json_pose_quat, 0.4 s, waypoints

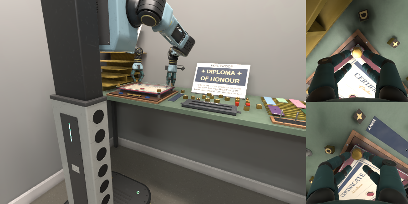R 574 -128 874, -4 7 -100, -85 -53 0, 27, tips 19 -22 131, 19 21 131, -19 22 131, -19 -21 131. L 572 164 874, -2 2 -100, 73 -68 -3, 27, tips 18 21 131, 19 -22 131, -19 -21 131, -19 21 131. Base. Camera -515 -559 1074, 85 45 -29, 47 -88 2
{"right": {"position": [0.574, -0.128, 0.874], "rotation": [0.021, -0.873, 0.487, 0.034], "gripper": 0.027, "thumb": [0.019, -0.022, 0.131], "index": [0.019, 0.021, 0.131], "middle": [-0.019, 0.022, 0.131], "ring": [-0.019, -0.021, 0.131]}, "left": {"position": [0.572, 0.164, 0.874], "rotation": [0.016, -0.916, -0.400, 0.007], "gripper": 0.027, "thumb": [0.018, 0.021, 0.131], "index": [0.019, -0.022, 0.131], "middle": [-0.019, -0.021, 0.131], "ring": [-0.019, 0.021, 0.131]}, "base": [0.000, 0.000, 0.000]}

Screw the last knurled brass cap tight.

{"right": {"position": [0.567, -0.146, 0.874], "rotation": [0.000, -0.997, -0.064, 0.040], "thumb": [0.018, -0.022, 0.131], "index": [0.019, 0.022, 0.131], "ring": [-0.019, -0.022, 0.131]}, "left": {"position": [0.591, 0.161, 0.874], "rotation": [-0.024, -0.556, -0.830, -0.022], "gripper": 0.026, "index": [0.019, -0.021, 0.131]}}
